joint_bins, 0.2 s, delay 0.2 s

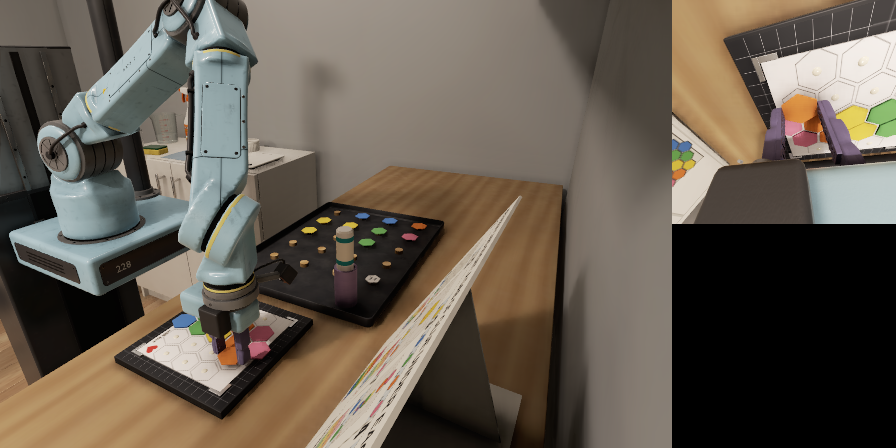R joints -10 54 -36 104 38 46 22, 556 -129 814, 0 0 -100, -100 0 0, 34. Torso joints 516. Base. Camera 883 -437 1184, -45 80 -39, 88 48 -2

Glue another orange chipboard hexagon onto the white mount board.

128 128 128 128 129 128 128 110 128 128 128 128
